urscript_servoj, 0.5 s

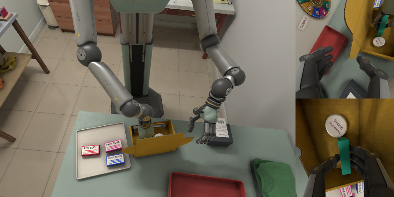R joints 46 3 -62 49 -54 -47 100, 589 17 59, 19 8 -98, 98 7 19, 18, tips 0 -20 145, 23 16 147, 0 16 147, -23 17 146. L joints 16 22 0 92 -65 -43 86, 636 230 222, 56 -35 -75, -83 -33 -46, 62, tips 0 41 145, 23 -39 147, 0 -39 147, -23 -39 147. Torso joints 922. Base. Camera 883 -53 942, -53 9 -84, 9 99 6
servoj([0.7949, 0.0439, -1.0798, 0.8625, -0.9345, -0.8137, 1.7435]) # right
rq_move(218) # right
set_thumb([0.000, -0.020, 0.145]) # right
set_index([0.023, 0.016, 0.147]) # right
set_middle([0.000, 0.016, 0.147]) # right
set_ring([-0.023, 0.017, 0.146]) # right
servoj([0.2760, 0.3915, 0.0051, 1.6064, -1.1387, -0.7534, 1.5095]) # left
rq_move(129) # left
set_thumb([0.000, 0.041, 0.145]) # left
set_index([0.023, -0.039, 0.147]) # left
set_middle([0.000, -0.039, 0.147]) # left
set_ring([-0.023, -0.039, 0.147]) # left
set_torso([0.922])
set_base([0.000, 0.000, 0.0000])

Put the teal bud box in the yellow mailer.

servoj([0.7928, 0.0242, -1.0989, 0.8011, -0.8813, -0.7830, 1.6981]) # right
rq_move(247) # right
set_thumb([0.000, -0.009, 0.141]) # right
set_index([0.023, 0.011, 0.145]) # right
set_middle([0.000, 0.011, 0.145]) # right
set_ring([-0.023, 0.011, 0.145]) # right
set_ring([-0.023, -0.040, 0.147]) # left
set_base([0.000, 0.000, -0.0001])
